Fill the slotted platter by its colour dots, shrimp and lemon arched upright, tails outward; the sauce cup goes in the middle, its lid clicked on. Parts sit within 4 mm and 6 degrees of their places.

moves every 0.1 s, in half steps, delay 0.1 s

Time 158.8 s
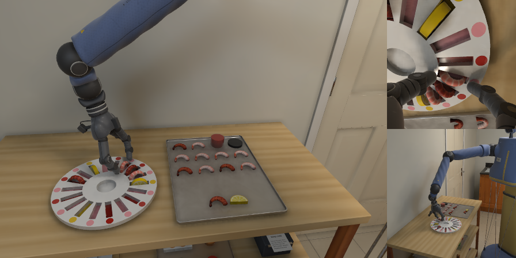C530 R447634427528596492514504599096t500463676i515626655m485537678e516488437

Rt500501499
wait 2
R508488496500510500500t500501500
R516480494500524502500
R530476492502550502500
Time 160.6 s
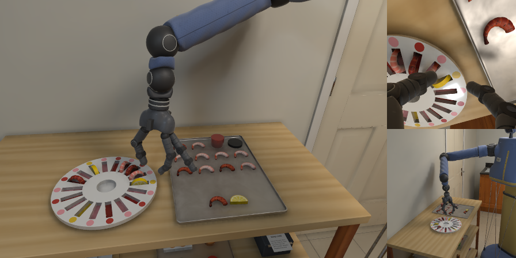C530 R479626416488598485585502448094t500465675i515626655m485537678e573503486

R546498481502582496500
R544496481502580496500
R546498481502580494500
R542498481500578494500
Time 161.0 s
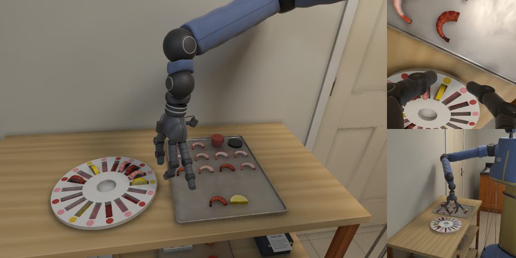C530 R488626413484599494547502412094t500465675i515626655m485537678e576506487

R542498481500578496500e498514496
R544498481500578496500e492510494
R542496483500578494500
R542498483498578494500
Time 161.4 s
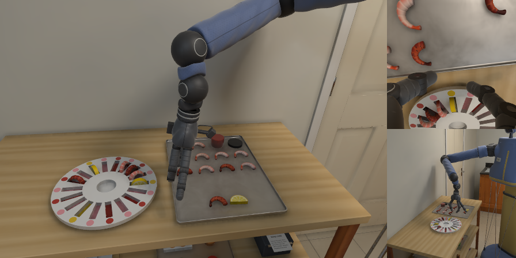C530 R497626410486599502490501401094t500465675i515626655m485537678e576509486

R542498481498578494500
R544498481498578494500e488510492
R544498483498578496500e492506494
R544496483498580496500e484482496
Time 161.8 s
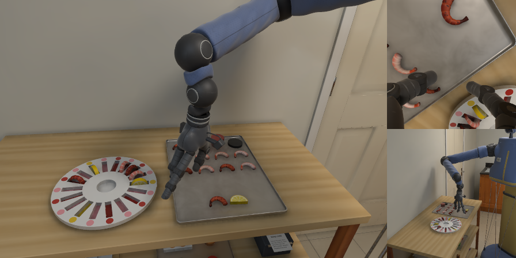C530 R508626406493599507430500428094t500465675i515626655m485537678e573513484

R544498481496580496500e482470498
R544498483496582496500e484464500
R546498483496584498500e498480504
R546498483496586500500e514502506
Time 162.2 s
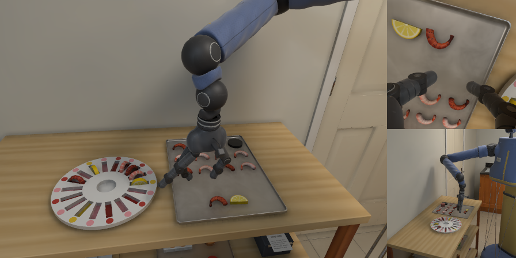C530 R516626403498600507404500474094t500465675i515626655m485537678e570508483

R552502481496588498500e528518512
R548502483496586500500e530520510
R532502486496560500500e526514508
R518502490498532500500e520514506
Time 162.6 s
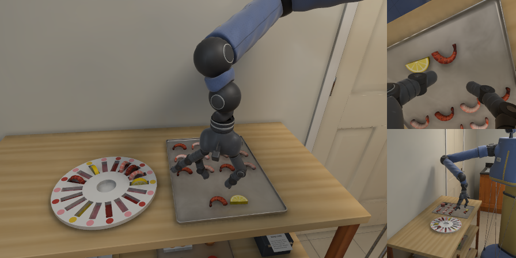C530 R527627399501600504408500538094t500465675i515626655m485537678e574510485

R508500492498516500500e532544502
R506500494498512500500e552578501
R506500498e544564499
Re522526500
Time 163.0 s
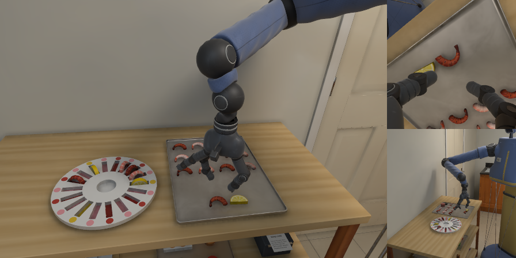C530 R528628399502600502412501547094t500465675i515626655m485537678e579519485

hold
R500498498502500500500
hold
hold
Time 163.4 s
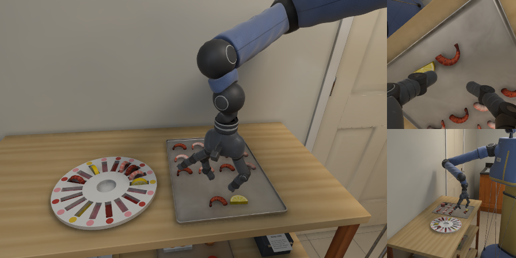C530 R528628399502600503412500547094t500465675i515626655m485537678e581522484

hold
hold
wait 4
R500496496
hold
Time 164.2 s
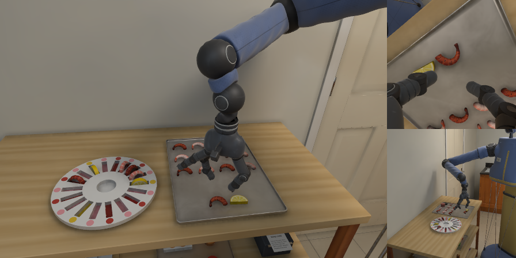C530 R528628399502600503412500547094t500465675i515626655m485537678e581522484

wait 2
Rt500506500m500495500
hold
Rt500506500
Rm500495500
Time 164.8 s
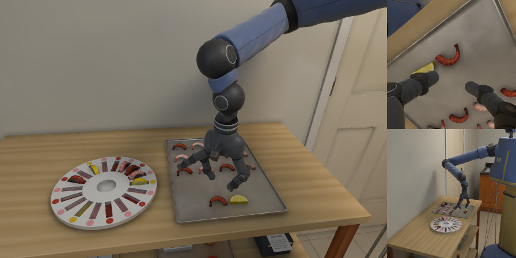C530 R528628399502600503412500547087t500470675i515626655m485533678e581522484

hold
hold
hold
Rt500499500
Rt500499501
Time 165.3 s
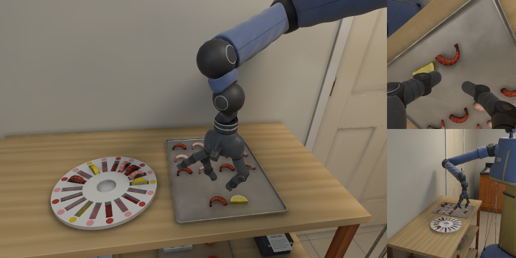C530 R528628399502600503412500547084t500471676i515626655m485528678e581522484

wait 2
R504496496500488500500e502484506
R508492496500470500500e496464510
R514488494500446502500e504466512
R520488492498426502500e516480512
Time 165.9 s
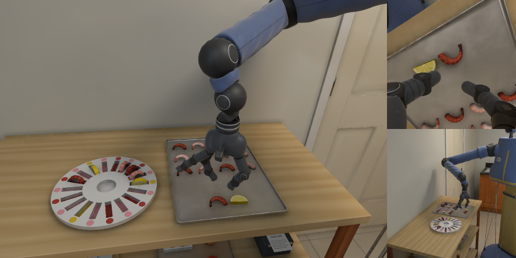C530 R529626399500600503403500526084t500471676i515626655m485528678e580517485

R524492494498412500500
R524496494498404500500
R522500494500406500500
R522502494500408500500e522494510
